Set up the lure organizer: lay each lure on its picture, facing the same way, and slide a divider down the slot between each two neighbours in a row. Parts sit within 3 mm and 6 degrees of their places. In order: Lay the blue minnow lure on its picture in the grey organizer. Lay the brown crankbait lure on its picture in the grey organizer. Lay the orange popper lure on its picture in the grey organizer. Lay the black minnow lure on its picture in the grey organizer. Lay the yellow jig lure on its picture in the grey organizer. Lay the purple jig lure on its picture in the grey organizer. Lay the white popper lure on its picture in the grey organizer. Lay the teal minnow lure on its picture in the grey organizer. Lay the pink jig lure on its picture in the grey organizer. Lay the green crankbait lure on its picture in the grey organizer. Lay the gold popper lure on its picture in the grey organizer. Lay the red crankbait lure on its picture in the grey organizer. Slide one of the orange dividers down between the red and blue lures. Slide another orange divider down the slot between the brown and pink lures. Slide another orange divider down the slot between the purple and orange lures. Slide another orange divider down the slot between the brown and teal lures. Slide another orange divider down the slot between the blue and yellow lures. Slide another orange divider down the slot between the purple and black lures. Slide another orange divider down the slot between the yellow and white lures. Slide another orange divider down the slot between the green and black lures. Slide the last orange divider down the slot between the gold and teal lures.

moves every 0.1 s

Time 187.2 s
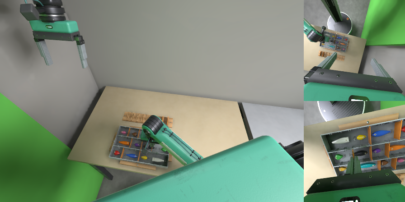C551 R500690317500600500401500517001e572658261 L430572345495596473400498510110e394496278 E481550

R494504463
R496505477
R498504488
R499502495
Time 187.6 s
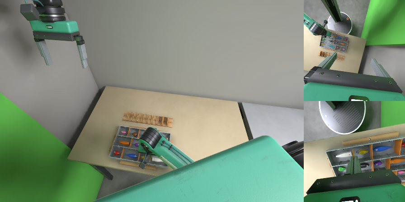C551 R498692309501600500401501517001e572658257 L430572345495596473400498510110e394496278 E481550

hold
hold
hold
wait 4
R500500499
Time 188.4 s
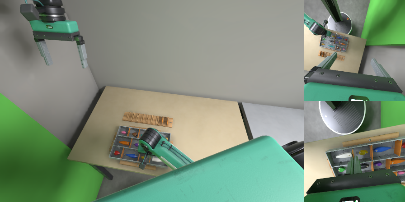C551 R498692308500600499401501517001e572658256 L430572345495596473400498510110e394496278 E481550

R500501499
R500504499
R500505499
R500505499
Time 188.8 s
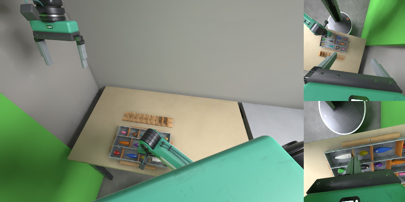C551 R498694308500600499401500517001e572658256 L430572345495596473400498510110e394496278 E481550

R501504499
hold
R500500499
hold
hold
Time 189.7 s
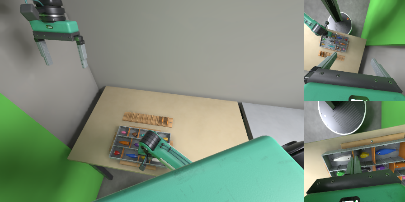C551 R498699308501600499401501517001e573658255 L430572345495596473400498510110e394496278 E481550

R500507500
R500504500500499500514
R500501499
hold
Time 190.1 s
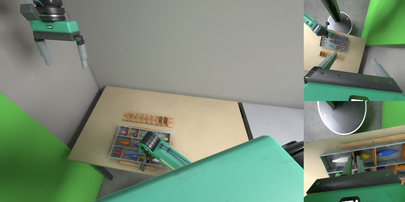C551 R498700308501600499401501516015e573658255 L430572345495596473400498510110e394496278 E481550

hold
hold
R501494499
R501489500
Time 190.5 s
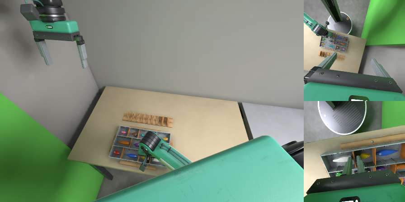C551 R498698308501600499401501516015e573658255 L430572345495596473400498510110e394496278 E481550

R502485504
R503484509
R507489520
R511495532
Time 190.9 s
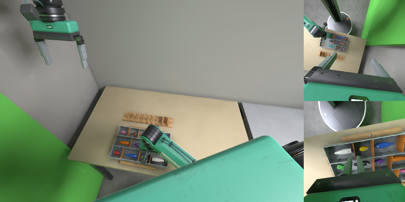C551 R500693315500600499401501516015e573658259 L430572345495596473400498510110e394496278 E481550

R515499545
R518500553500500500503
R520499558e503493540
R520499559e503491541
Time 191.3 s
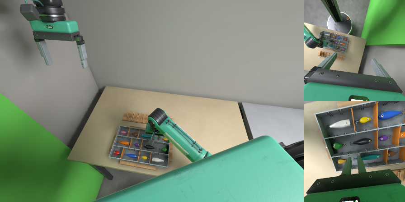C551 R508693338501600499401501516018e573656272 L430572345495596473400498510110e394496278 E481550

R520499559
R519499557
R518500552
R515501544
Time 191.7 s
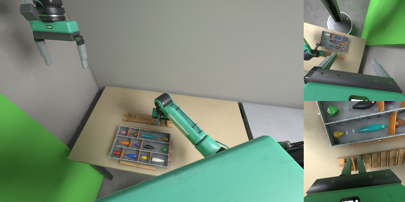C551 R516694361500600499401501516018e573651288 L430572345495596473400498510110e394496277 E481550

R511502532
R507502519
R503501508
R501500502
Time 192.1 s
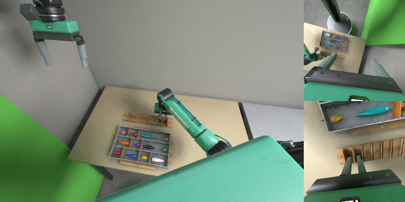C551 R519695369500600499401500516018e573649294 L430572345495596473400498510110e394496277 E481550

hold
R500500499
hold
hold
R500502499
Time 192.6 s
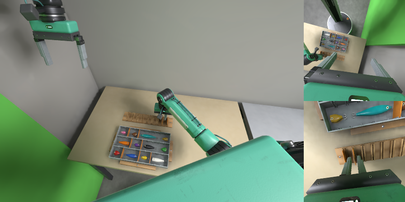C551 R519695369500600499401501516018e573649294 L430572345495596473400498510110e394496277 E481550

R500505499
R499507498501501500500
R499507498
R500506499500500500500
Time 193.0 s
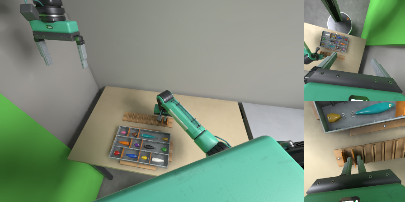C551 R518699369500600500401500517018e572649293 L430572345495596473400498510110e394496277 E481550

R500503500500500500482
hold
hold
hold
R500498499
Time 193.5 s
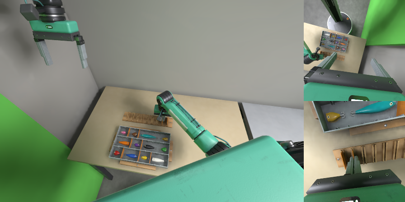C551 R518699369500600500401501517001e572649293 L430572345495596473400498510110e394496277 E481550

R500493499
R500487499
R500480498
R500477495
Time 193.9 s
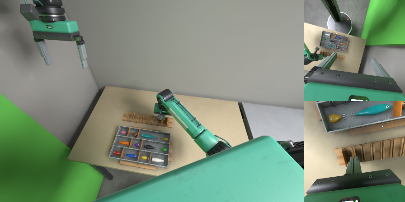C551 R518694369500600500401500517001e572649294 L430572345495596473400498510110e394496277 E481550

R498482487
R496489476
R493494461
R490498448
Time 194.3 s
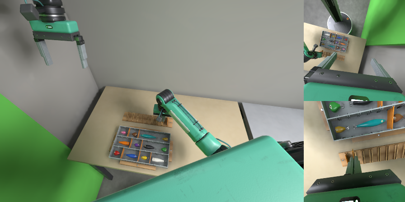C551 R517689359500600500401500517001e574651288 L430572345495596473400498510110e394496277 E481550

R488500439
R487500437e506509464
R488501441499500500500
R490503449
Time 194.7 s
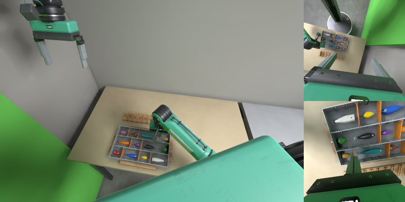C551 R511689332500600500401500517001e577656269 L430572345495596473400498510110e394496278 E481550

R493505463
R496505476
R498504489
R499502495
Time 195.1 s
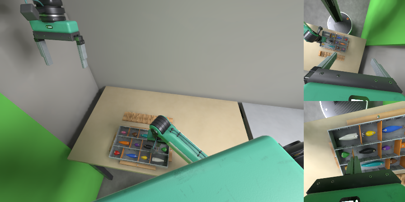C551 R509691323500600499401501517001e578656264 L430572345495596473400498510110e394496278 E481550

hold
hold
hold
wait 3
R501501500
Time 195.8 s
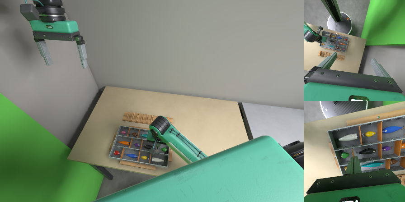C551 R509692323500600499401501517001e578656264 L430572345495596473400498510110e394496278 E481550

R501502500
R500504499
R500505499
R500505499
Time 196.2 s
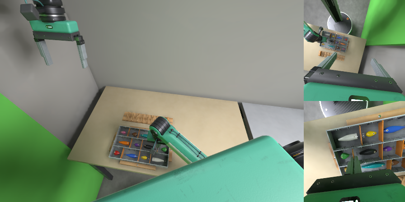C551 R509694323500600499401501517001e578656264 L430572345495596473400498510110e394496278 E481550

R500503499
R500501499
R500500499
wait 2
R500503499
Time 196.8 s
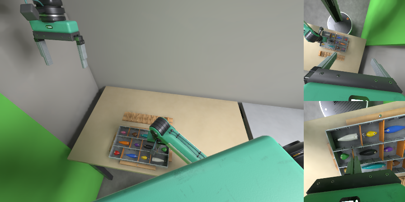C551 R509695323500600499401501517001e578656264 L430572345495596473400498510110e394496278 E481550

R501508499
R501510499
R500510499
R500507499
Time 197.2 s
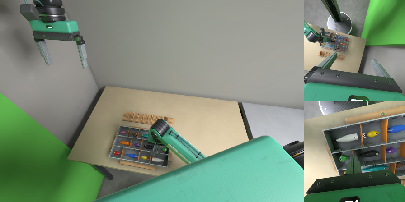C551 R509699323501600499401501517001e578656263 L430572345495596473400498510110e394496278 E481550

R500504499501500500514
hold
hold
hold
R500498499
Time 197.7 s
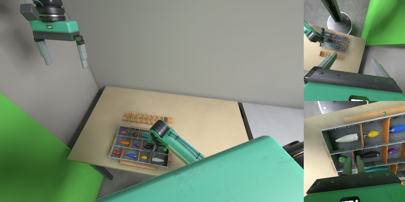C551 R509700323501600500401501517015e578656262 L430572345495596473400498510110e394496278 E481550

R500494499
R501489500
R502485503
R504484508
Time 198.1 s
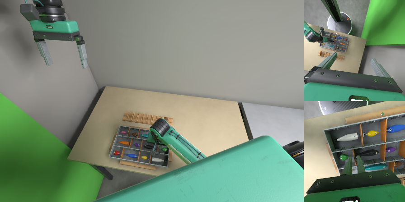C551 R509696324500600500401500517015e578656263 L430572345495596473400498510110e394496278 E481550

R508490519
R512495530
R517499541499500500500
R520499549500499500503
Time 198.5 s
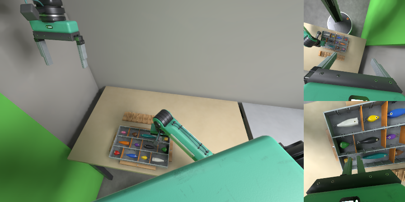C551 R514694336501600499401501517015e579655272 L430572345495596473400498510110e394496278 E481550

R521499553
R521499554500500500500
R519500548
R517501541
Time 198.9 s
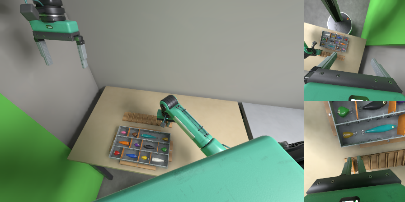C551 R524694360500600498401501516018e579650288 L430572345495596473400498510110e394496277 E481550

R512502529
R508502519
R504501508
R501500502
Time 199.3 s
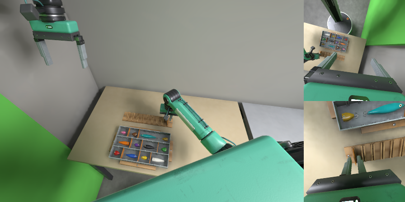C551 R527695367500600499401501517018e579649291 L430572345495596473400498510110e394496277 E481550

hold
hold
hold
R499502498
R499505498501500500500
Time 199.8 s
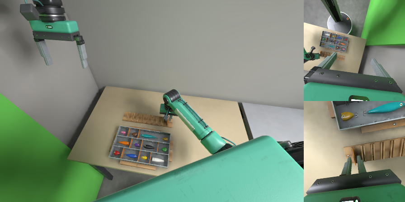C551 R527696367500600499401501517018e579649291 L430572345495596473400498510110e394496277 E481550

R500507499
R500508499
R500507499
R500504499
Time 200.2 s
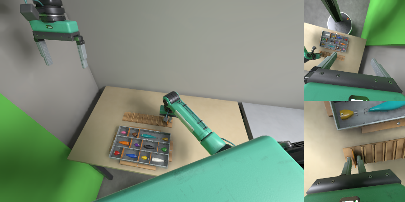C551 R527699368500600500401501517018e578649290 L430572345495596473400498510110e394496277 E481550

hold
hold
R500499498500500500482
hold
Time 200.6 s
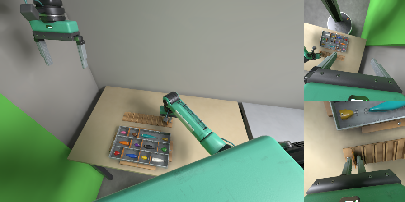C551 R527699367500600500401501516006e578649290 L430572345495596473400498510110e394496277 E481550

hold
hold
R500498499
R500493499
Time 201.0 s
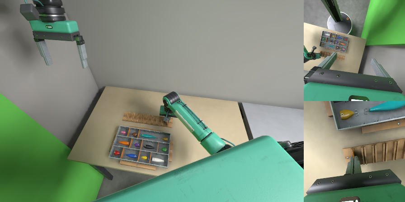C551 R527699367500600500401501516001e578649290 L430572345495596473400498510110e394496277 E481550

R500486499
R499480499e503497507
R499478497
R496482491
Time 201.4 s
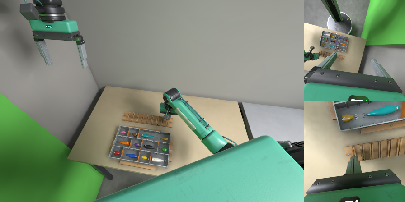C551 R526691367500600500401500516001e580648291 L430572345495596473400498510110e394496277 E481550

R493488484
R488494475
R484498468
R480499462
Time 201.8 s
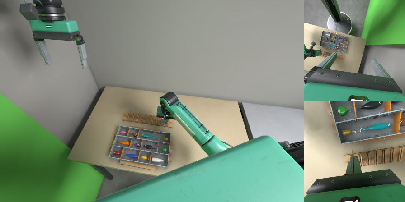C551 R521689356500600500401500517001e579651286 L430572345495596473400498510110e394496277 E481550

R480500460
R482501463
R484503469
R488505476499500500500
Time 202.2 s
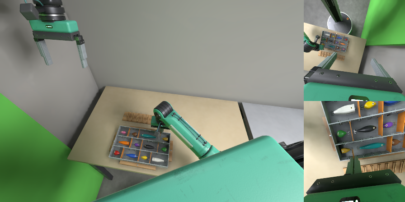C551 R513690342501600500401501516001e577654278 L430572345495596473400498510110e394496278 E481550

R493505485
R496503492
hold
R500500499
hold
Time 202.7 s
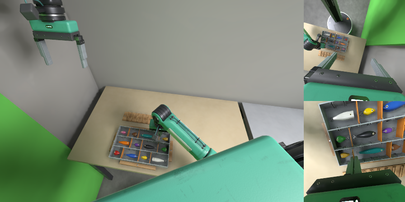C551 R512692339501600499401501517001e576655275 L430572345495596473400498510110e394496278 E481550

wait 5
R500500498
R500502498
R500504498
R500505499
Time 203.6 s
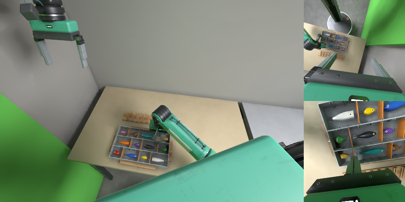C551 R511693339501600499401501517001e576655275 L430572345495596473400498510110e394496278 E481550

R500505499
R500503499
R500501499
R500500499501500501500
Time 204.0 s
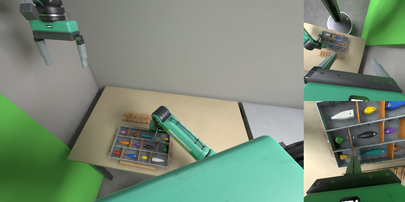C551 R511694339501600499401501517001e576655274 L430572345495596473400498510110e394496278 E481550

hold
hold
R500503499
R500508499
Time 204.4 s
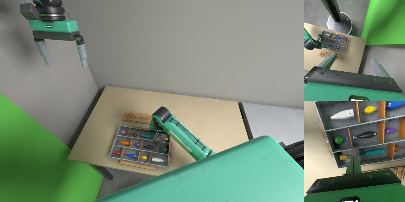C551 R511696338500600500401500517001e577655274 L430572345495596473400498510110e394496278 E481550

R500510499
R500509499
R500506499
R500504499500500500514
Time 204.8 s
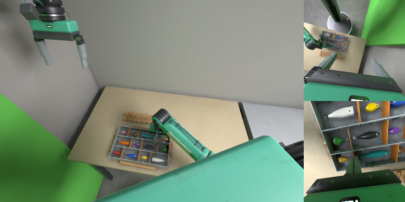C551 R511699338500600500401500517001e577655273 L430572345495596473400498510110e394496278 E481550

hold
hold
hold
R500498499
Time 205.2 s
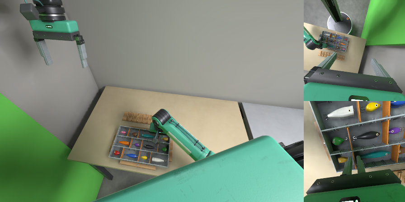C551 R511700338500600500401500517015e577655273 L430572345495596473400498510110e394496278 E481550

R500493499
R500487499
R497478497
R493470493
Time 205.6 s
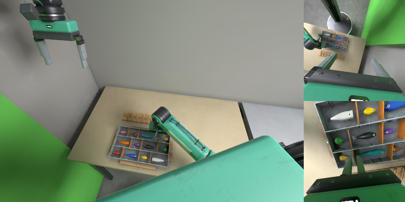C551 R510693338500600500401500517015e576655273 L430572345495596473400498510110e394496278 E481550

R485462487
R477459480
R467456474e481498519
R461456471500500500540e502483555
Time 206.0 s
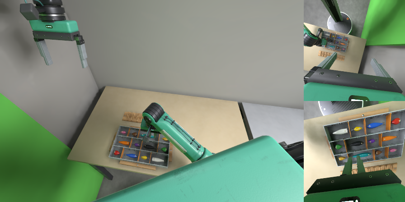C551 R496673328499600501401499516027e571653285 L430572345495596473400498510110e394496278 E481550

R464460471499500499540e512470577
R472467474499500499540e504467571
R480475480499500500540e496474551
R487483486499500500537e495482532
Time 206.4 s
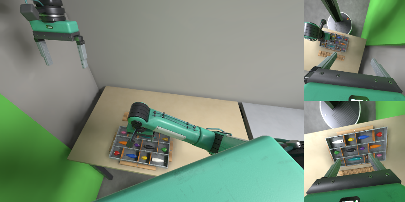C551 R488663320501600500401501517099e572644304 L430572345495596473400498510110e394496277 E481550

R493490491e497488520
R497496496e500492512
Re501496506
hold
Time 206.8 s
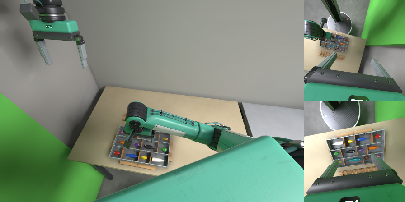C551 R486661319501600500401501517105e571640310 L430572345495596473400498510110e394496278 E481550

hold
hold
hold
hold
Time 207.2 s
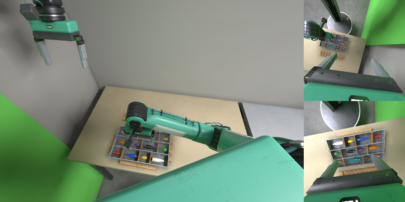C551 R486661319501600500401501517105e572640310 L430572345495596473400498510110e394496278 E481550

hold
R500499499
hold
hold
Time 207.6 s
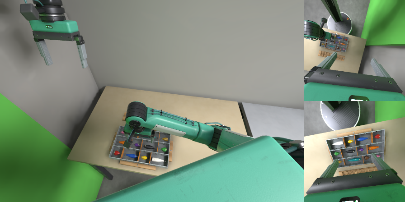C551 R486661319501600500401501517105e571640310 L430572345495596473400498510110e394496277 E481550

done
